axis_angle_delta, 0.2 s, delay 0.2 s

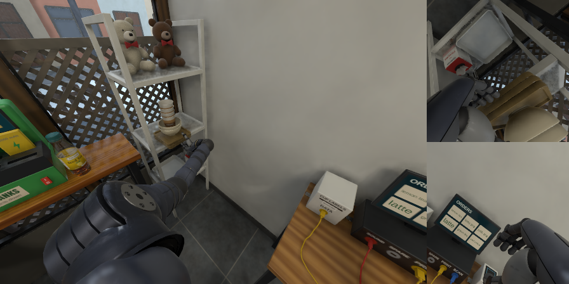R 475 -387 1219, 45 4 -89, 89 8 45, 46, tips 15 16 124, 21 77 126, 4 77 125, -13 78 122, -27 79 109. L 492 721 958, -2 98 21, 1 -21 98, 78, tips 15 -1 125, 21 -93 125, 4 -93 125, -13 -94 122, -27 -93 108. Base. Head 45 38. Camera 111 61 1509, 56 56 -61, 71 -71 0

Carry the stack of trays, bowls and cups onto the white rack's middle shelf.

right position: 0.0 0.0 0.0; gripper: 4.6; thumb: 0.1 0.0 0.0; index: 0.0 0.0 0.0; little: 0.0 0.0 0.0
left position: 0.0 1.1 0.0; rotation: -0.67 -0.74 0.10 0.5; gripper: 7.8; thumb: 0.0 0.0 0.0; index: 0.0 -0.1 0.0; middle: 0.0 0.0 0.0; ring: 0.0 0.0 0.0; little: 0.0 -0.1 0.0
base: 0.0 0.0 0.0
